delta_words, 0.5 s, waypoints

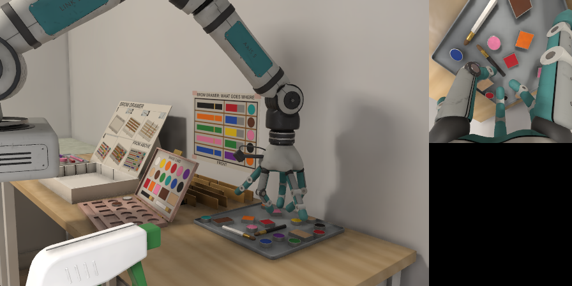R 157 283 898, -1 100 0, 83 0 56, 34, tips 0 -25 146, 111 -36 131, 15 20 146, -15 20 146, -113 -36 129. Base. Camera 347, 0 15 99, 100 -2 0

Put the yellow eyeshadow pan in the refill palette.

R right 55 down 26 away 40 cw 10 close 1t500501500i502499498m500500500r500500500l500499500 B500500500
